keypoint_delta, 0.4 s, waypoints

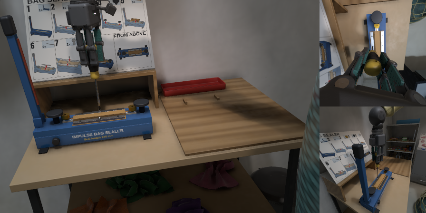R -208 195 842, 0 100 0, -22 0 -98, 31. Base. Camera 435, -3 40 92, 100 7 0

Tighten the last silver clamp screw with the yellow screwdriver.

R496486501487499469517499529 B500500500
